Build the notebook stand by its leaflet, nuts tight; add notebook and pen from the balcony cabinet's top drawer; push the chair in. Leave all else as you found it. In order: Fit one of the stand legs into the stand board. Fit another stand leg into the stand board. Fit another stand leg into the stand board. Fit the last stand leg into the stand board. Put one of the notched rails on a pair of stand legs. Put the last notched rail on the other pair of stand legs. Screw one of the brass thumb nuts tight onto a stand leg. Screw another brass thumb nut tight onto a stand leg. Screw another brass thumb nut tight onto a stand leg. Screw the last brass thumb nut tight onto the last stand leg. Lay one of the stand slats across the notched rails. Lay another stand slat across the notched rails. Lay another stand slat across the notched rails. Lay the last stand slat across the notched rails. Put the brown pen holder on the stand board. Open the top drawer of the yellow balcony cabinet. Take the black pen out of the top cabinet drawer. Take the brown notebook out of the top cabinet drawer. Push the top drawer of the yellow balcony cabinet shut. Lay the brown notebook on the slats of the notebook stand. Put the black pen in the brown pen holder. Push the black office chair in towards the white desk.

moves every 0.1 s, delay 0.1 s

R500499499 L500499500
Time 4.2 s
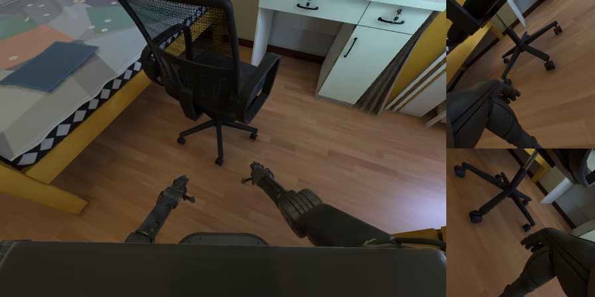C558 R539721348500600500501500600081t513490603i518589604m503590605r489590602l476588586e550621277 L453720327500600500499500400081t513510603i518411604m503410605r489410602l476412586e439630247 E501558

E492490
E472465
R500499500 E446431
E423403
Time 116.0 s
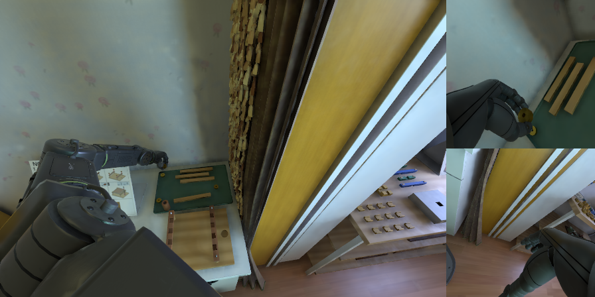C545 R578720230497600491531510595081t513490603i518589604m503590605r489590602l476588586e571617164 L425676396500600501479500402016t512477604i520448605m505449605r492464547l482465542e410582320 E535545

L506501477500501500500
L506501477
L506502472500502500500
L508503464
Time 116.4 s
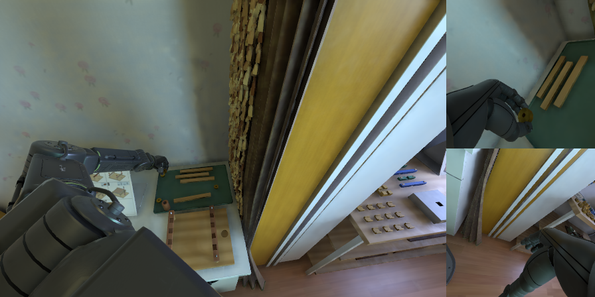C545 R578720230497600491531510595081t513490603i518589604m503590605r489590602l476588586e571617164 L427678388500600500478500403016t512477604i520448605m505449605r492464547l482465542e406580316 E535545

L511505448500503500500e480494478
L515506434500503499500
L517507423501504499500
L518508417501504499500
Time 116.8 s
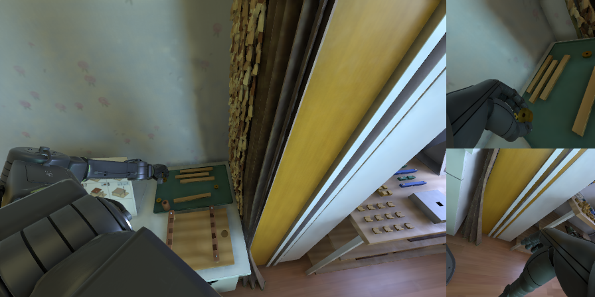C545 R578720230497600491531510595081t513490603i518589604m503590605r489590602l476588586e571617164 L430679375499600499475499403016t512477604i520448605m505449605r492464547l482465542e400579310 E535545

L518508415501504499500
L518508414500504500500
L518509414500504500500e483511450
L518509413500504500500e487514447
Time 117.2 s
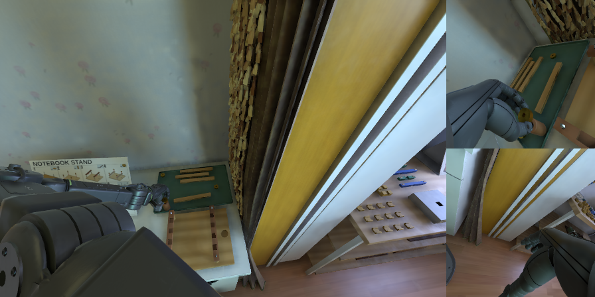C545 R578720231497600491531510595081t513490603i518589604m503590605r489590602l476588586e571617164 L436682349500600500471500404016t512477604i520448605m505449605r492464547l482465542e393580297 E535545

L518510414500504500500e490516443
L518510414500504499500e494517439
L519510416500504499500t503484496
L518509420500504500500
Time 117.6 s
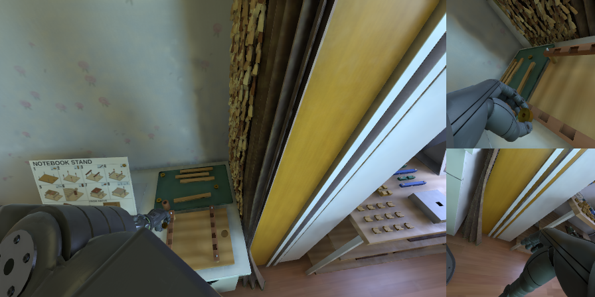C545 R578720231497600491531510595081t513490603i518589604m503590605r489590602l476588586e571617164 L441685323500600501467501406016t512477604i520448605m505449605r492464547l482465542e389585280 E535545

L516508431
L513506445499503500500
L509504465
hold
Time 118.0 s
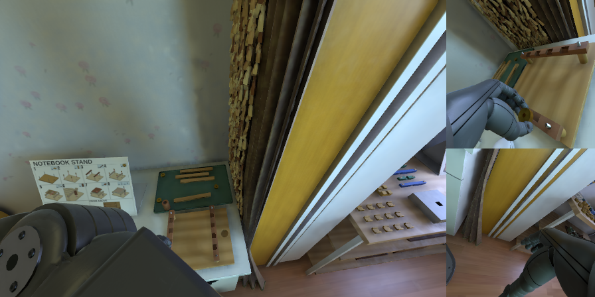C545 R578720231497600491531510595081t513490603i518589604m503590605r489590602l476588586e571617165 L446688300500600501464501407016t512477604i520448605m505449605r492464547l482465542e390589262 E535545

hold
hold
L500500499
hold
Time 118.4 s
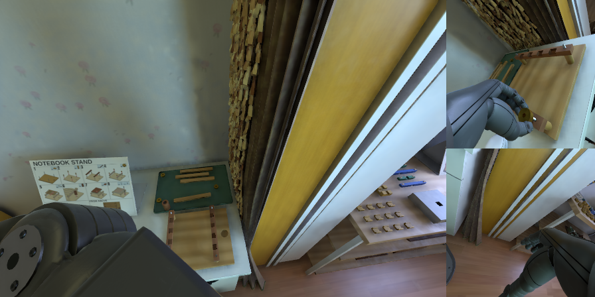C545 R578720231497600491531510595081t513490603i518589604m503590605r489590602l476588586e571617165 L448688296500600500462500407016t512477604i520448605m505449605r492464547l482465542e391589258 E535545

hold
L500502501500500499500
L501505502500500498500e501503502
L501508502
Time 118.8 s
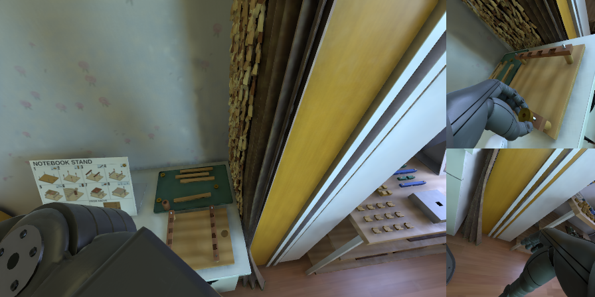C545 R578720231497600491531510595081t513490603i518589604m503590605r489590602l476588586e571617165 L448689296500600500462500407016t512477604i520448605m505449605r492464547l482465542e391589258 E535545

L501510502
L501510501
L500509500
L500506500
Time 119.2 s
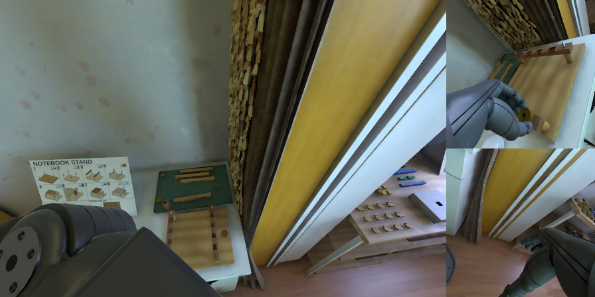C545 R578720231497600491531510595081t513490603i518589604m503590605r489590602l476588586e571617165 L448691296502600500462501407016t512477604i520448605m505449605r492464547l482465542e392591258 E535545

hold
hold
hold
L500501500499511500500
L500501500499523500500
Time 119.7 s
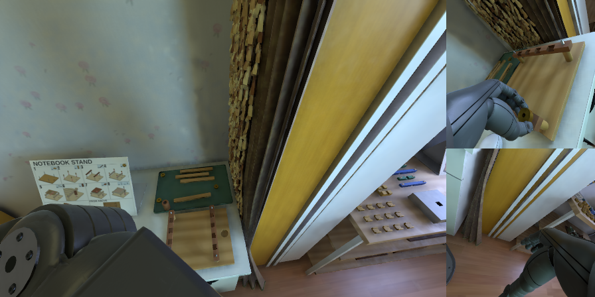C545 R578720231497600491531510595081t513490603i518589604m503590605r489590602l476588586e571617165 L448693296502600500462501407016t512477604i520448605m505449605r492464547l482465542e392592258 E535545

L500501500500537500500
L500501500500546500500
L500501500500552500500
L500501500499554500500
